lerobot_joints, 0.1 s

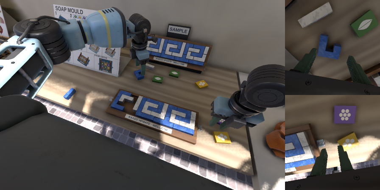R joints 117 43 -97 120 89 -85 -104, 422 -166 933, 0 0 -100, 1 -100 0, 25. L joints 115 28 -97 69 -87 84 -7, 618 211 923, 0 0 -100, -73 -68 0, 70. Torso joints 427. Base. Head 21 53. Camera 173 26 1327, 56 21 -80, 36 -93 0
{"right_j1.pos": 117.2, "right_j2.pos": 42.8, "right_j3.pos": -96.7, "right_j4.pos": 119.6, "right_j5.pos": 89.1, "right_j6.pos": -85.0, "right_j7.pos": -104.0, "right_grip.pos": 23, "left_j1.pos": 115.1, "left_j2.pos": 28.4, "left_j3.pos": -96.7, "left_j4.pos": 68.5, "left_j5.pos": -87.1, "left_j6.pos": 84.3, "left_j7.pos": -7.2, "left_grip.pos": 64, "t1.pos": 426.8, "forward.pos": 0.0, "left.pos": 0.0, "turn_left.pos": 0.0, "pan.pos": 20.9, "tilt.pos": 53.0}

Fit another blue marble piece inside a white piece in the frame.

{"right_j1.pos": 117.2, "right_j2.pos": 42.8, "right_j3.pos": -96.6, "right_j4.pos": 119.6, "right_j5.pos": 89.1, "right_j6.pos": -85.0, "right_j7.pos": -104.0, "right_grip.pos": 23, "left_j1.pos": 114.7, "left_j2.pos": 27.1, "left_j3.pos": -96.7, "left_j4.pos": 65.2, "left_j5.pos": -87.5, "left_j6.pos": 84.0, "left_j7.pos": -7.7, "left_grip.pos": 64, "t1.pos": 426.8, "forward.pos": 0.2, "left.pos": 0.2, "turn_left.pos": 0.0, "pan.pos": 20.9, "tilt.pos": 53.0}
